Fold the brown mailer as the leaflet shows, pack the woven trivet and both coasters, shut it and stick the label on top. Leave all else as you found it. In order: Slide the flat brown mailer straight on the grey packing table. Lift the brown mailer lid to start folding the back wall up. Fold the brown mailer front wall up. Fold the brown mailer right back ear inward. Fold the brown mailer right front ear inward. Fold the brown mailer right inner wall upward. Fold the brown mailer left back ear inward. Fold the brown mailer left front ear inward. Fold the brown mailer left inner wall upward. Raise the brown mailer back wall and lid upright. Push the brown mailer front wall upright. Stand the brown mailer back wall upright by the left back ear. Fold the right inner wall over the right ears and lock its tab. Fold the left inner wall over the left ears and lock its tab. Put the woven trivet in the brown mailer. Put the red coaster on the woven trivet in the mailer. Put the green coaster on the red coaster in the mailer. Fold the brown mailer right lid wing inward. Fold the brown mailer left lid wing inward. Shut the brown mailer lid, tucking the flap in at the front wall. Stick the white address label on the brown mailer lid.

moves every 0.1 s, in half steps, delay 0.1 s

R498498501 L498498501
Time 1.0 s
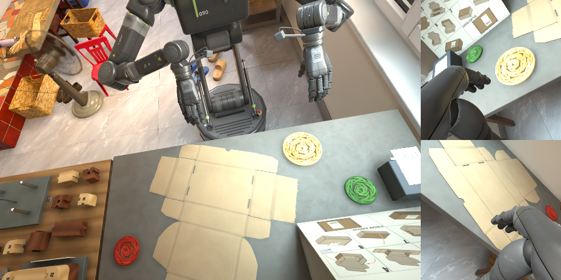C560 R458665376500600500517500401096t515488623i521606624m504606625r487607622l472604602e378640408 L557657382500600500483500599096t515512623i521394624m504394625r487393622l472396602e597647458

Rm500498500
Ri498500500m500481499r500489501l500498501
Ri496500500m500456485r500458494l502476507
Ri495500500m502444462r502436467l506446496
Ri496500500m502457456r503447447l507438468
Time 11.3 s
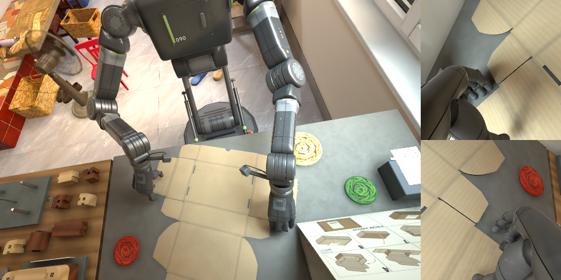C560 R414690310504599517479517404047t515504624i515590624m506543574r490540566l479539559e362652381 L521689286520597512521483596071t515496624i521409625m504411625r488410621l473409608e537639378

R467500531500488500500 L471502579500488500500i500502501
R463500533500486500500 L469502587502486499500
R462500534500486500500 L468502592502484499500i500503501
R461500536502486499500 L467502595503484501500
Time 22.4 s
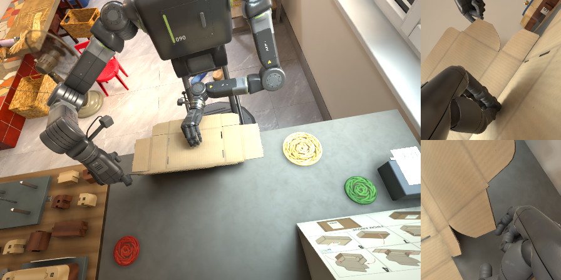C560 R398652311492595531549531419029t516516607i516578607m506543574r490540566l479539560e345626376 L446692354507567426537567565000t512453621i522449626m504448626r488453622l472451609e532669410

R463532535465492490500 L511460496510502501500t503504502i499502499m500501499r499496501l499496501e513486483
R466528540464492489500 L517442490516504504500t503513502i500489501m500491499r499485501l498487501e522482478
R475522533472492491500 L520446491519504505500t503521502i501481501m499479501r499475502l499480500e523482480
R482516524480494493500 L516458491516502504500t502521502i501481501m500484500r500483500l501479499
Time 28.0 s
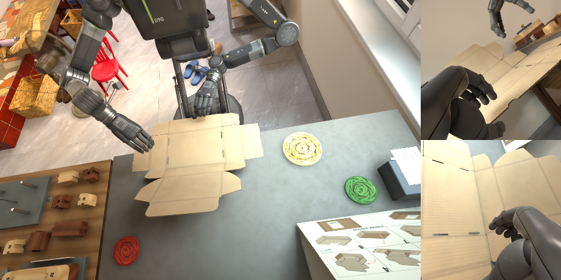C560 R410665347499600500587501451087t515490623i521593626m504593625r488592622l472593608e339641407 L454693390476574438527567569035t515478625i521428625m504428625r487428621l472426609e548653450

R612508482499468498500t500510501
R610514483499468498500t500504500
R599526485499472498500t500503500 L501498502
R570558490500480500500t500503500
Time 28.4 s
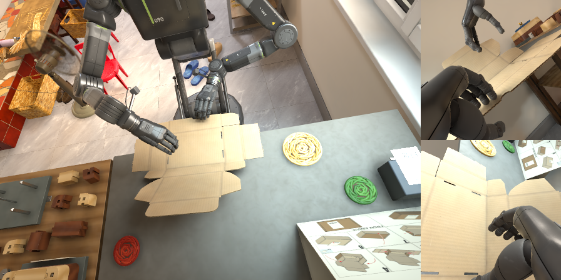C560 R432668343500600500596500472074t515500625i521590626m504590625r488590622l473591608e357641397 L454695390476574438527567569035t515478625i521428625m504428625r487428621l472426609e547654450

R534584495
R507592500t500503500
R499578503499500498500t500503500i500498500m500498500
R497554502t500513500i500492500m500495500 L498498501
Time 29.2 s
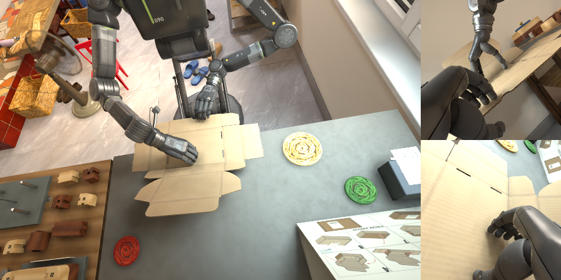C560 R439691342500600500598500479066t515506625i521588626m504588625r488590622l473591608e363649400 L454695388476574438527567569035t515478625i521428625m504428625r487428621l472426609e547654449

Rt500498500 L496468465
L497452474504500500500e507482475
Rt500498500m499503501 L499440478508498498500e510476469
Ri501502500 L501438469515496494500e505470456
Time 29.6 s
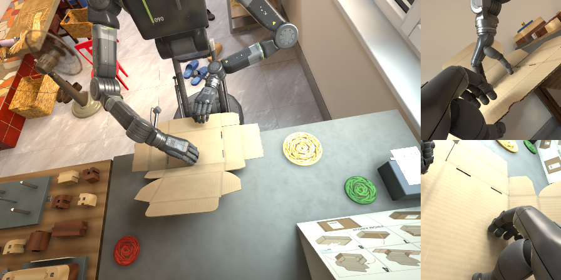C560 R440691342500600500598500478067t515505625i521588626m504588625r488590622l473591608e364649400 L454689382476576439527565571038t515482625i521428625m504428625r487428621l472426609e548651444

Rm499504501 L498440457525494491500t500495499
Rt501497500 L499450445531494489500t500492499
Rt501497499 L496458437532494488500t500490498
Rm500505500 L498474432532494488500t500489498
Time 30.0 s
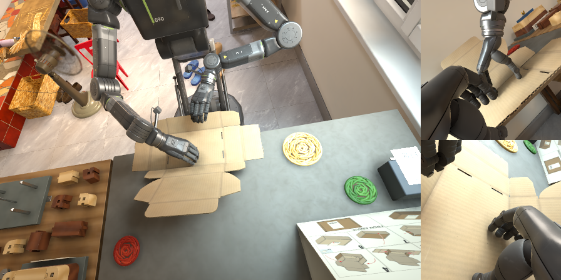C560 R440691342500600499598500478068t515505625i521590626m503588625r488590622l473591608e364649400 L454679375483586452528551582042t515485625i521428625m504428625r487428621l472426609e546644432

L499484427531494489500t499488498e474456427
Rt501497500i500500499m501505501 L500498428529494490500t499488498e473460437
Rt501496500m501505501 L502510435525494491500t500488499e470468448
Rm501504501 L501514446521494493500
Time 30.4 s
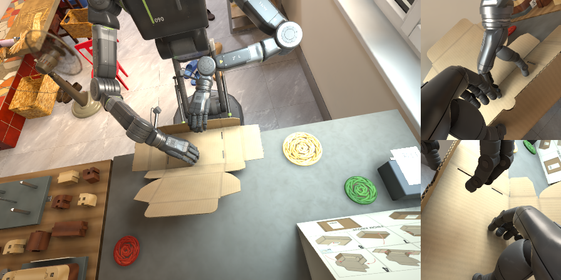C560 R440691341501600499598499478069t515505624i522590625m504590625r488590622l473591608e363649400 L454678362491595471527530591037t515480624i521428625m504428625r487428621l472426609e541636420

R493518504i499500500 L502514460515496494500t500494499i500496500m500496500r500495500l500496500
Rt501496501 L505502481503498498500t500501500i500490500m500490500r500490500l501492500
L509488499492502502500t500510500i500485500m500485500r500485500l500485500
Rm500504502 L517480518489504504500t499514500i500486500m500486500r500486500l500486499
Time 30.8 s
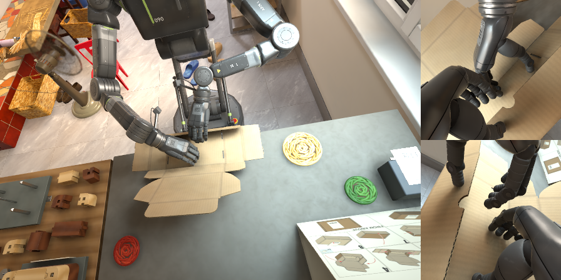C560 R440691341500600499598499478069t515505624i521590625m504590625r488590622l473591608e364649400 L455679357494597478526523594043t516480624i521422625m504422625r487421622l473420609e540635417

Rt500495500 L525484527492506502500t498515500r500491500
L531500533507510496500t498512499
Rm500503501 L533518534522512490500t498507499
Rt500494500 L532536528528512489500
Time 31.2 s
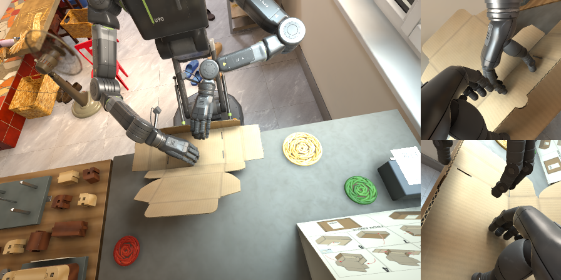C560 R440691341501600499598499478069t515505625i521590625m504590626r488590622l473591608e363649400 L460677363493597478531523592072t515498624i522411625m504411625r487410622l472408608e547632422

L528548521527510491500
L518558511519506494500t499499500
Rt500494499 L506556499e496510500
Rt500495499i500498500m500502500 L499548498t500498501
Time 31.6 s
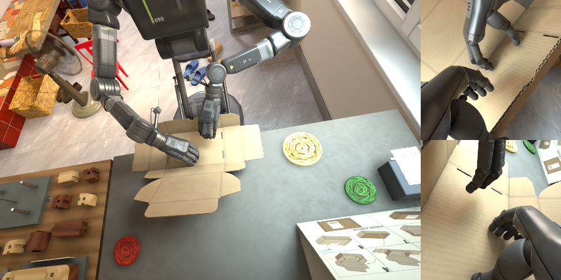C560 R440691341500600499598500478069t515505625i521590625m504589626r488590622l473591608e363649400 L465686367497600493537507592074t514500623i522411625m504411625r487410622l472408608e548631423

Rt500505500i500495501m500498500 L498532501t500497501
Rt500514500i500492501m500496500 L498518504
Rt500513500i500494501m500496500 Lt500497501
Rt500509500i500497500m500497500 Lt500497500
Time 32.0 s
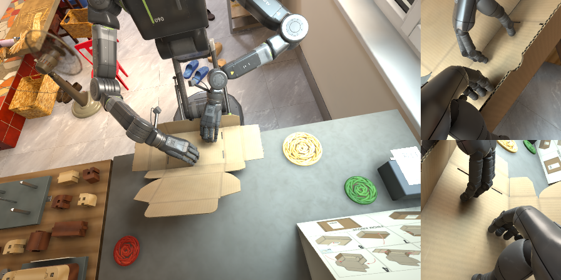C560 R440691342500600499598500478068t515505625i520587626m504589625r488590622l473591608e363649400 L465692366497600492537508592072t514497624i521410625m504410624r487410622l472408608e547633423

Rt501505500i500499500m500499500 Li499500500
Rt501503500i501500500m500501500 Lt501499500i499502500m501501501r500502500l500502501
R497510502t501501500 Lt501495501i500505501m501502501r500506500l500506501
R497496502t501500500i501501500
R497468502 Lt500494500i500506500m501503501r500505500l500505500
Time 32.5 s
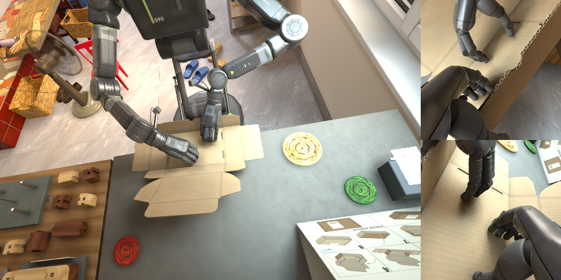C560 R439691342500600500598500478064t515508624i520587625m504588625r488590622l473591608e363649400 L465692366497600492537509592068t515494625i521411626m504411625r487414622l472413610e547633424

R497434502t500499500m500501500 Lt500498500i500504500r500503500
R494410497500504500500t500498500i500501500
R487410494501512502500t500497500i500502500m500502500r500501500l500501500 Lt500501500m500502501r500502500l500501500
R476428486502522503500t500495500i500503500m500503500r500502500l500502499 Lt500502500
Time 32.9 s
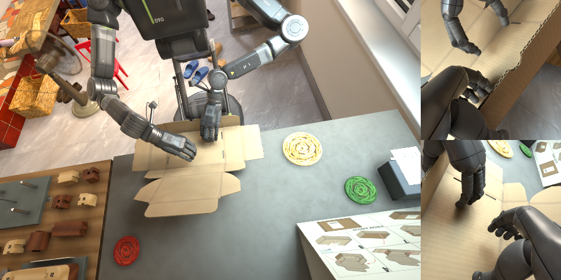C560 R439681342500600500597500478066t515507624i521588625m504589625r488590622l473591608e362646398 L465692366497600492537509592063t515491625i521413625m504412625r487417622l472416609e548633424

R467460482504532502500i500503500
R463482480504536502500
R460492479505538504500 Lt500501500i500502500
R462492478505538504500t500499500
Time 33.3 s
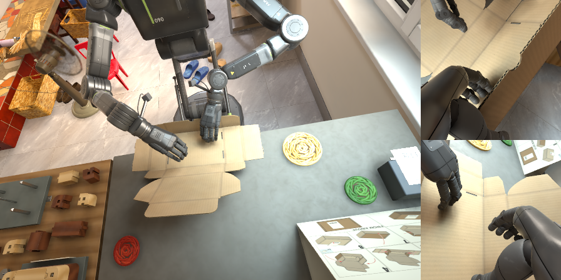C560 R432671338498600503590503456073t515503624i521591626m504591625r488592622l473590609e357642397 L464692366497600492537509592065t515492625i521413626m503413625r487419622l472417609e547633423

R461492476504538502500 Lt500501500
R462492478504538502500l499504499
R462492478505536504500
R462492478505536504500
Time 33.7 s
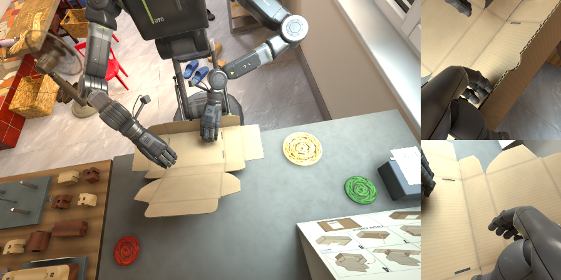C560 R424669333497600507575507434074t515502624i521591626m504591625r488592622l473592608e355641398 L464692366497600492537509592066t515493625i521413625m503413625r487419622l472417609e547633423

R462492478503538505500
R462492478502538503500e489488497
R462492478504538502500 Lt500501500m501501501
R460492479505536504500
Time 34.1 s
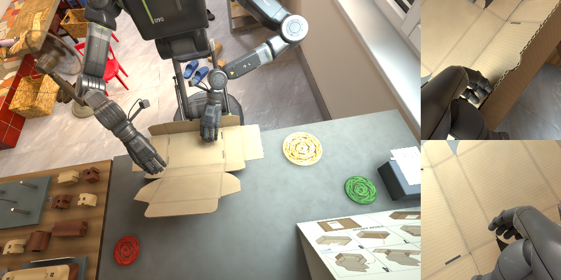C560 R417668329497599510555510417074t515502624i521591626m504591625r488592622l472594608e352639397 L464692366497600492537509592066t515494625i521413625m503413625r487419622l472417609e547633424

R463492480505538504500
R462490478505538504500
R462492478505538504500
R462492478503536505500
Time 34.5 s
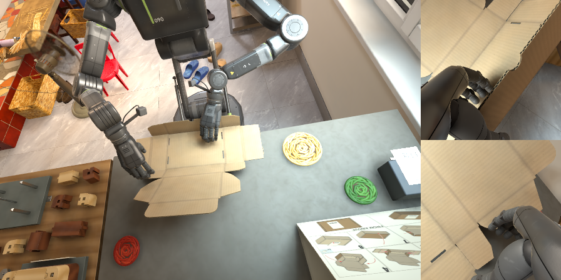C560 R409667324498599515531515406074t515502624i521591626m504591625r488592622l472594608e353637396 L465692366497600492537509592067t515494625i521413625m504413625r487419622l472417609e547633424

R466492480502534503500
R470492485502530503500
R477494488504522502500
R486496492501514502500
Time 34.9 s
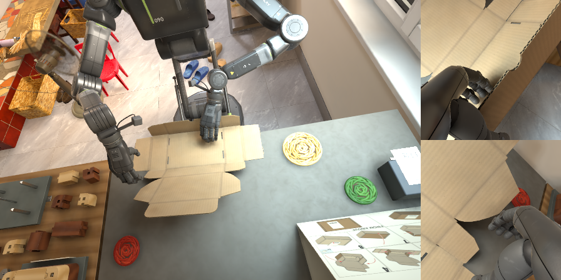C560 R402665321499599517509517402074t515502624i521591626m504591625r488592622l472594608e354636395 L465692366497600492537509592067t515494625i521413625m504413625r487419622l472417609e547633424

R494498497
hold
hold
hold
hold
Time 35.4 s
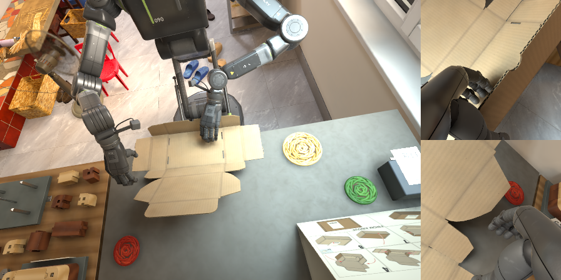C560 R401665320499599517505517402074t515502624i521591626m504591625r488592622l472594608e354636395 L465692366497600492537509592067t515494625i521413625m504413625r487419622l472417609e547633424

R499500503
hold
hold
R498498501
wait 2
R502514496504500500500 L501510506510502497500
R502534492510502501500 L500510504513502495500
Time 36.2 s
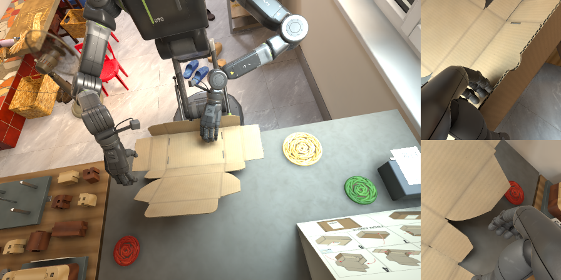C560 R401665320499598517505517402074t515502624i521591626m504591625r488592622l472594608e354636395 L465692366497600492537509592067t515494625i521413625m504412625r487419622l472417609e547633423

R504558491516502500500 L500508504515502494500
R502570496516502500500 L500508504516502496500
R504570511514500501500
R503556526510500501500
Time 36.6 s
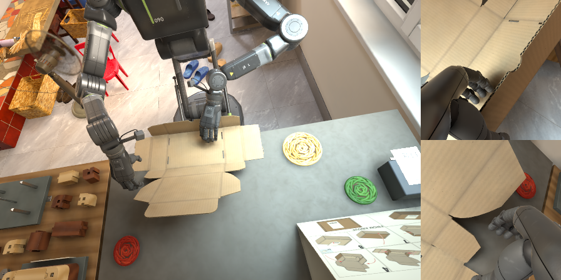C560 R402677319499596528504528404074t515502624i521591626m504592625r488592622l472594608e359638394 L465691366499600498539502592067t515495625i521413625m504413625r487419622l472417609e546631421

R503534537
R502510543502500499500
R500488544
R499476542500500500500
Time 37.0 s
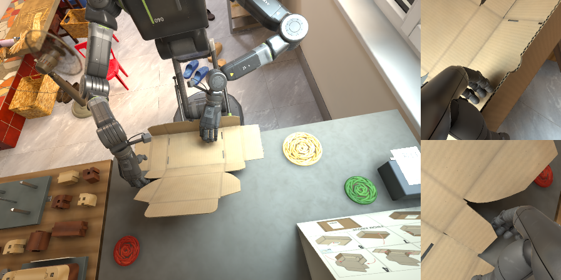C560 R402683325499595531504531405074t515502624i521591626m504592625r488592622l472594608e357642397 L465691366499600498539502592067t515495625i521413625m504413625r487419622l472417609e546631421

R503468545496500500500
R510468550491500501500e467506519
R523470556484500500500
R537478557478500499500
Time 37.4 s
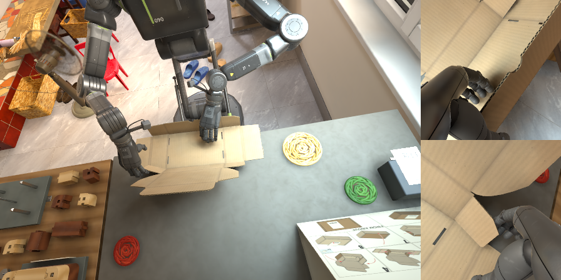C560 R403678335499596526503526404075t515502624i521592625m504592625r488592622l472594608e349644402 L465691366499600498539502592067t515495625i521413625m504413625r487419622l472417609e547631421

R555492552473500497500i500499500
R568508537471500498500
R573518523474498499500i500499500
R571524508481498499500
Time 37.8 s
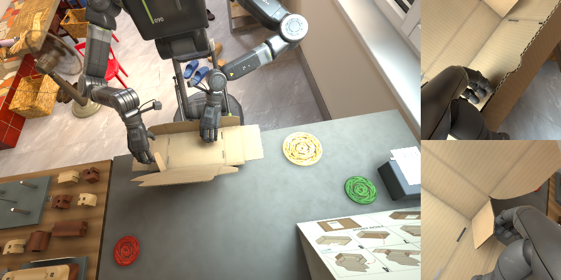C560 R414677343500600508503508400075t515502624i521592625m504592625r488592622l472594608e351650406 L465691366499600498539502592067t515495625i521413625m504413625r487419622l472417609e547631421

R563530496488500500500
R552534491
R539532487
R524526486
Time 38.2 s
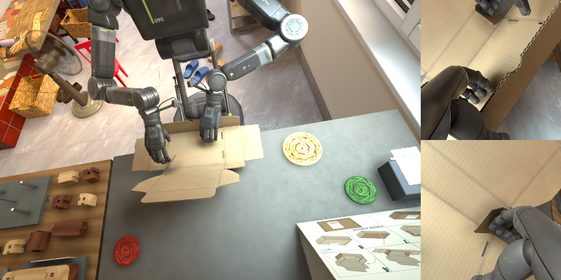C560 R426683342500600501503501400074t515502624i521591625m504592625r488592622l472594608e360654406 L465691366499600498539502592067t515495625i521413625m504413625r487419622l472417609e546631421

R513516490
hold
hold
Ri501501500
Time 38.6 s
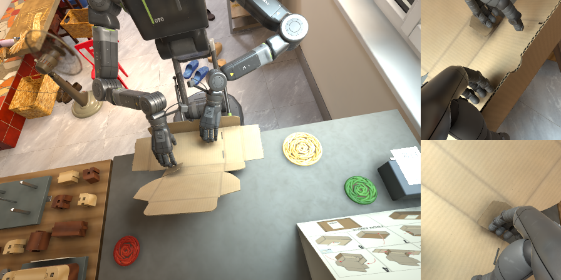C560 R429686341500600501503501400074t515502624i521591625m504592625r488592622l472594608e362654406 L465691366499600498539502592067t515495625i521413625m504413625r487419622l472417609e546631421

hold
hold
hold
R497498502i500501500
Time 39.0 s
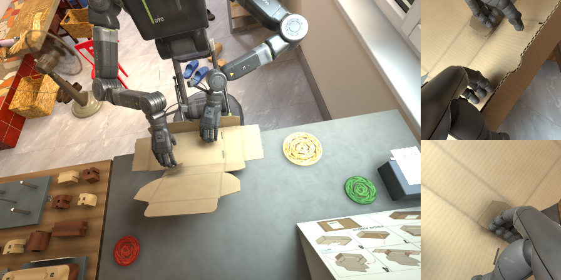C560 R429686341500600501503501400074t515502624i521591625m504592625r488592622l472594608e361654406 L465691366499600498539502592067t515495625i521413625m504413625r487419622l472417609e546631421

R487490510
R471482519
R446476522i500501500e444490516
R421478522t500503500i500498500m500497500r500497500l500499501
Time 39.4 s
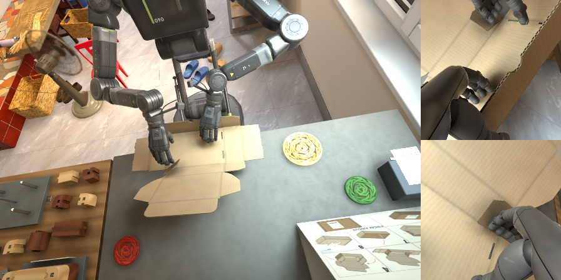C560 R425684343500600501504501400075t515502624i521592625m504592625r488592622l472594608e359654407 L465691366499600498539502592067t515495625i521413625m504413625r487419622l472417609e546631421

R403490523t500508500i500492500m500491500r500492500l500493502
R397504529t500504500i500498500m500499500r500494500l500494502 L500512507505500497500
R398512535t501519499i499490500m500495500r500495500l500495501
R405514543t500502500i500497500m500497500r500497500l499500499
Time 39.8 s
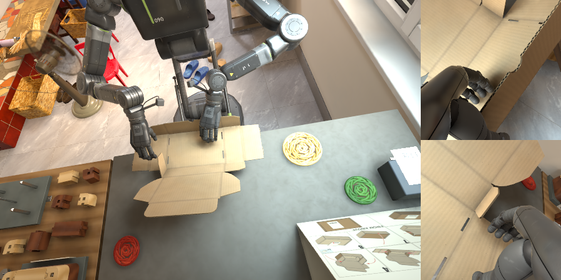C560 R404683349500600500504500400063t515509625i521587626m504587625r488585622l473585610e338651417 L465691366499600498539502592067t515495625i521413625m504413625r487419622l472417609e546631421

R432510558t500504500i500496500m500495500r500496500l499501499e424478560
R462506570t499501500i500499500m500499500l499501498e444482551
R498502573t501519497i500490499m500496499l499501498
R521500564t500499500i500498500m500498500l500505498
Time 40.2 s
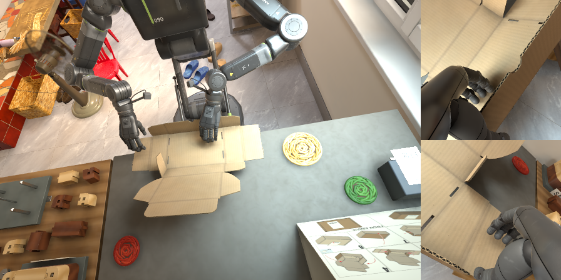C560 R394685362500600500504500400049t515518624i521581625m504583625r488582622l473583610e326648428 L465691366500600498539502592067t515495625i521413625m504413625r487419622l472417609e546631421

R549498537t500495500l500500499
R563500505l500499500
R556500465
R540498438
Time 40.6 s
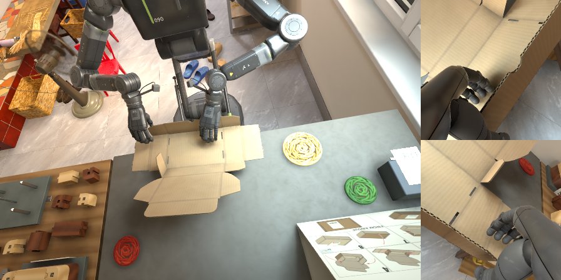C560 R404685365500600501503501400052t515513624i521580626m504581625r488582622l472583609e334653424 L465691366499600498539502592067t515495625i521413625m504412625r487419622l472417609e546631421

R539498431
R552500445
R566500467 Ll500499500
R569498488t501502500e557510467 Li500498500m500498500r500492500l500492499
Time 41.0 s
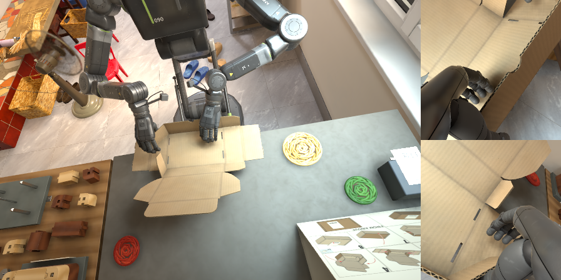C560 R414685353500600501504501400054t514512624i521581626m504581625r488582622l472583609e346655415 L464691366500600498539502592067t515495625i521413625m504413625r487419622l472416609e546631421

R564498503 Li500501500m500501500r500501500l500497500
R554498510 Ll500503500
R544500512498500501500t502501501
R536500511
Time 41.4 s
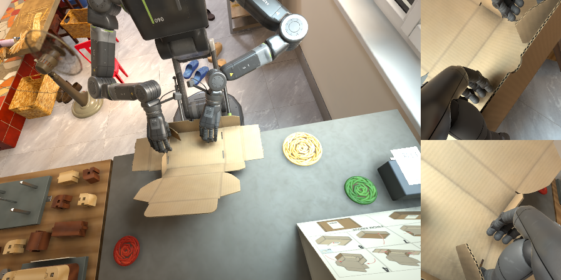C560 R425685354500600501504501400051t514514624i521581626m504581625r488582622l472583609e355657412 L464691366499600498539502592068t515495625i520412625m503412624r487419622l472416609e546631421

R521500509t503499501
R505498504
R481498499t502498500
R459498496
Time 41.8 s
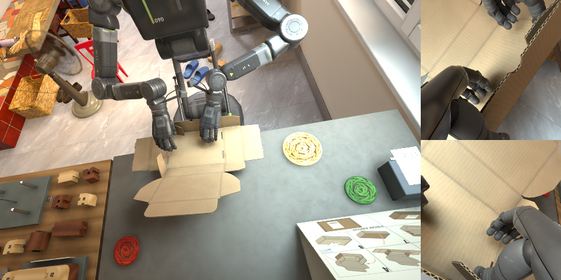C560 R427685355500600500504500400051t517514625i521581626m504581625r488582622l472583609e356657411 L465691366499600498539502592068t515495625i520412625m503412624r487419622l472417609e546631421

R428500495497500499500t500498499
R408500497495500499500t499498499
R411498510481500499500e408482553
R427496526469500499500t499500500e413486566
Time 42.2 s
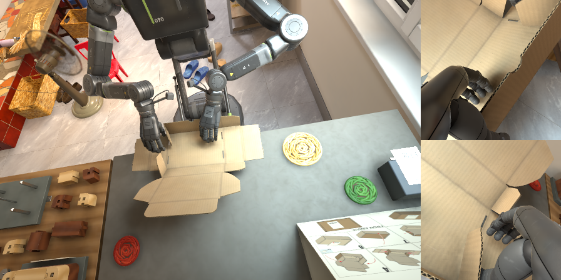C560 R413685355500600497504497400053t516512624i521581626m504581625r488582622l472583609e346656416 L464691366499600498539502592068t515495625i520412625m503412624r487419622l472417609e546631421

R444496535461500500500e423490574
R449496536460500498500t499501500
R449498536460500498500
R451498535460500498500
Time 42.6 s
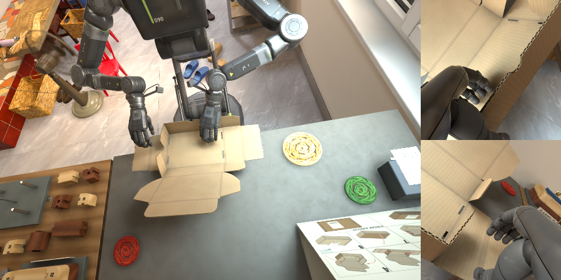C560 R400684361501595468504468405053t515513624i521581626m504581625r488582622l472583609e327652434 L464691366499600498539502592068t515495625i520412625m503412624r487419622l472417609e546631421

R450498533461500500500
R452498532461502500500
R452500532461502500500e461474564
R455500530462500499500
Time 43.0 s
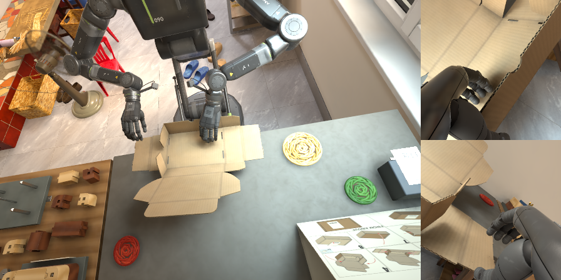C560 R390683367502582443503443418052t515513624i521581626m504581625r488582622l472583609e318648449 L464691366499600498539502592068t515495625i520412625m503412624r487419622l472417609e546631421

R465500523470500501500
R477500516479500500500
R490498506488500500500
hold
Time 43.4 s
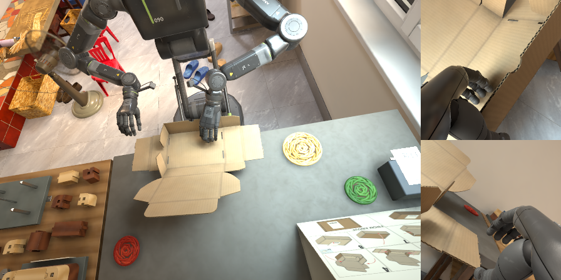C560 R385683370503572431503431428052t515513624i521581626m504581625r488582622l472583609e314645455 L464691366499600498539502592068t515495625i520412625m503412624r487419622l472417609e546631421

R499500498
hold
hold
R502508496496500500500
R504520495487502501500
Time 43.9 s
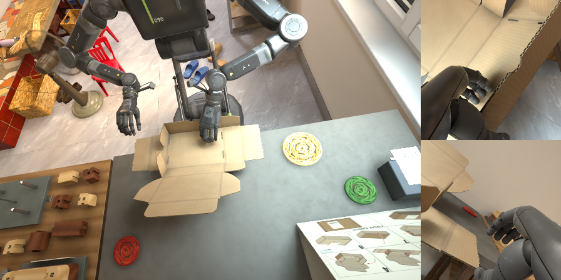C560 R385683370503571430503430429052t515513624i521581626m504581625r488582622l472583609e314645455 L464691366499600498539502592068t515495625i520412625m503412624r487419622l472417609e546631421

R509536495478502499500
R511542491474502499500
R509536476478500499500
R507520459487500501500
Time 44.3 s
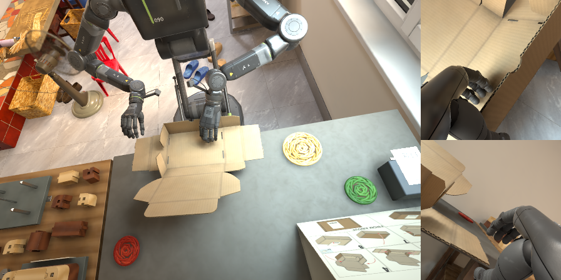C560 R386690368502559420502420441053t515513624i521581626m504581625r488582622l472583609e321653457 L464691366499600498539502592068t515495625i520412625m503412624r487419622l472417609e546631421

R503498452494498501500 Lm501502501
R504476459498494501500t500499500i500501500l500501500
R506446474499486498500
R510422490497478499500t500497500i500503500m500503500r500503500l500503500
